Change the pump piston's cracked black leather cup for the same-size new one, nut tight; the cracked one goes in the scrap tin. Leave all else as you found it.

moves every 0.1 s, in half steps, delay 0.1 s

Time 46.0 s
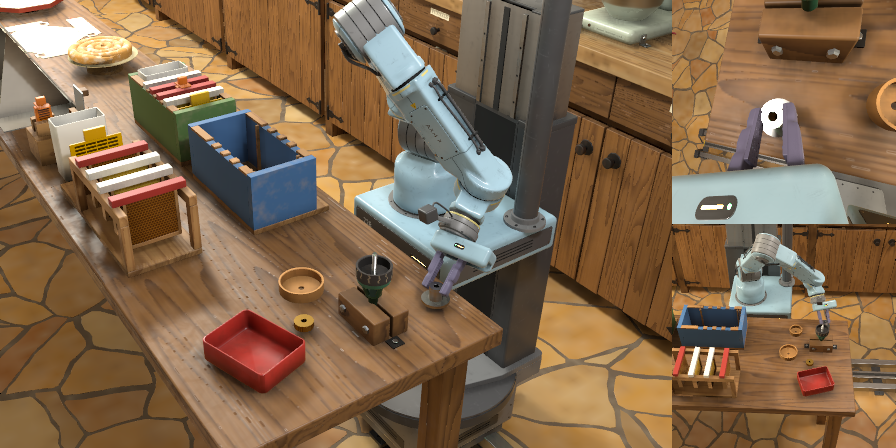C531 R539698521453565440421501562023e514606580

R500504500500500500500
R500500500
hold
hold
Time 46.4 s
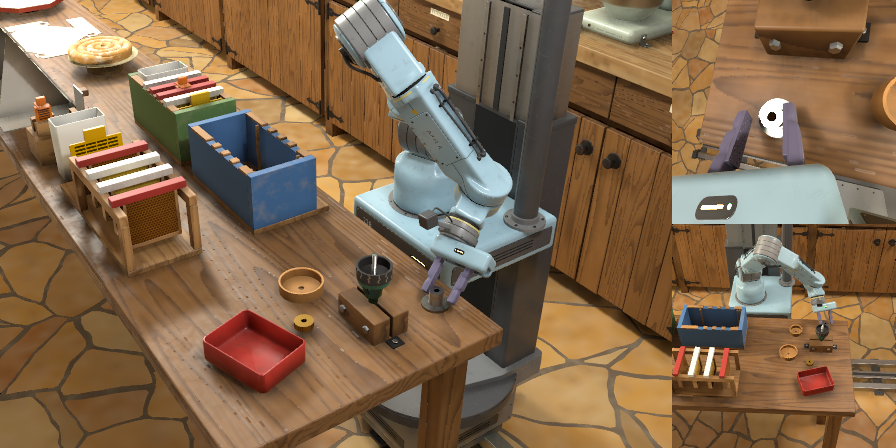C531 R539699521453565440422500562038e514607579

R496480501
R485460500500502500534
R464444496500506500500e486468554
R441436487500510500500e479468563
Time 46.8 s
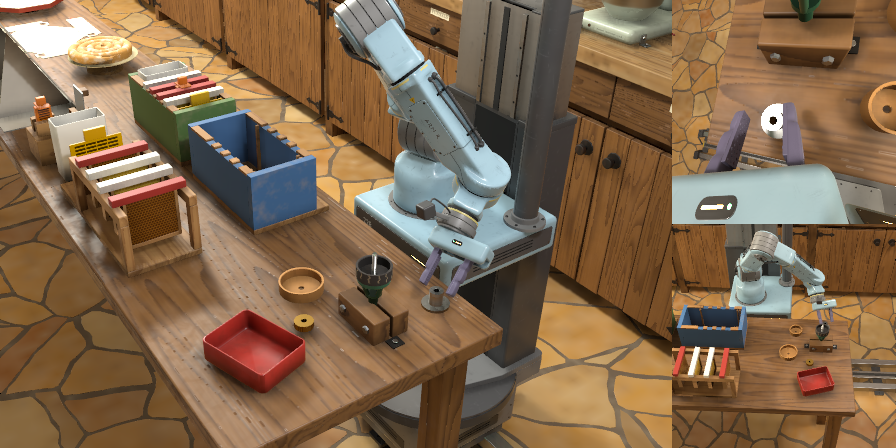C531 R537693521452565441422500563046e514604583

R426430482498514499500e485466566
R422426481498514501500e491468564
R422426483499514502500e496474557
R425428484500514500500e498480549
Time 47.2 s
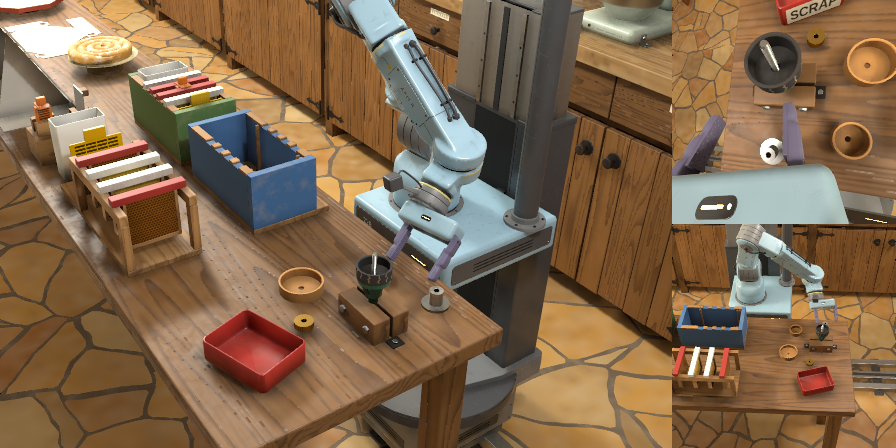C531 R522678518446564445429500570072e511597596

R437442486500512500500e498486535
R453460488499510502500e499494518
R475482493e498498508
R492496498
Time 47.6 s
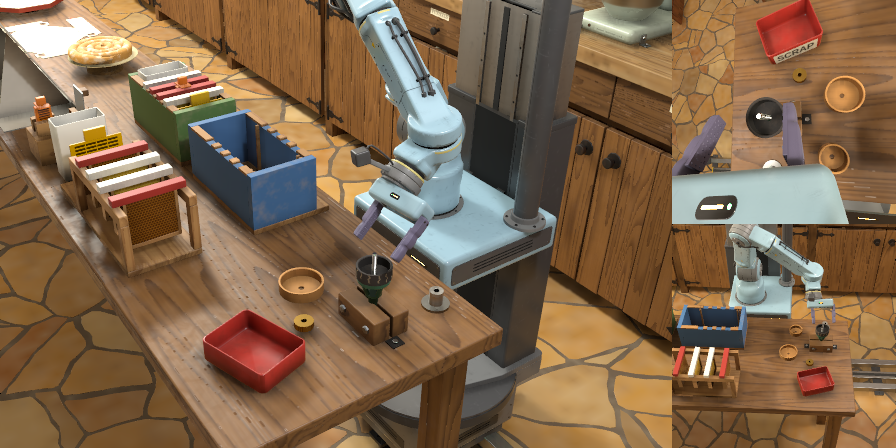C531 R510667515442564450435500576072e510594604

hold
hold
R502520501
R502540501
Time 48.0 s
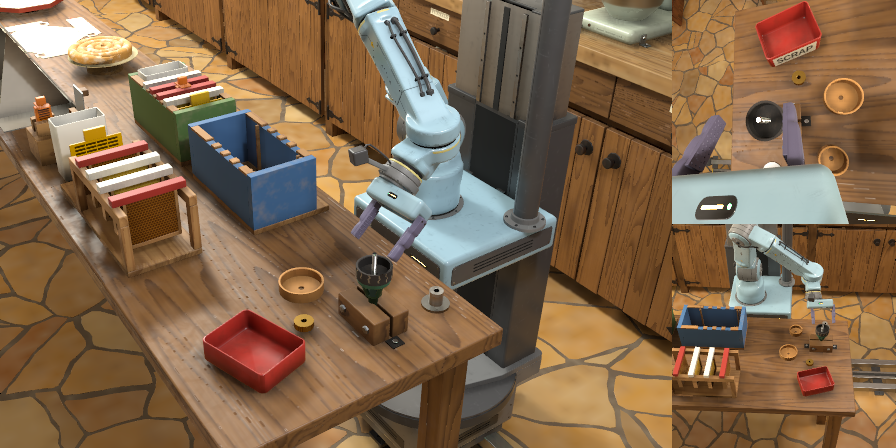C531 R509667515441564450435500576072e510594605

R501552498
R502550499
R506536493
R509518490500500500460
